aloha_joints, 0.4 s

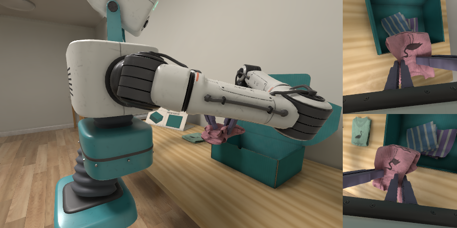R joints 74 34 -64 97 -93 86 57, 499 -70 183, 7 39 -92, 5 -92 -39, 11. L joints 71 25 -62 99 -105 87 68, 497 5 182, 16 -39 -91, -1 -92 39, 6. Torso joints 374. Base. Camera -89 -558 405, 52 83 -20, 85 -53 0
[1.231, 0.430, -1.074, 1.721, -1.840, 1.517, 1.188, 0.05, 1.294, 0.602, -1.124, 1.686, -1.626, 1.495, 0.987, 0.08, 0.374, 0.000, 0.000, 0.000]

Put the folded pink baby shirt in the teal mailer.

[1.294, 0.275, -1.103, 1.446, -1.885, 1.463, 1.080, 0.04, 1.319, 0.590, -1.110, 1.477, -1.625, 1.488, 0.800, 0.04, 0.374, 0.000, 0.000, 0.000]
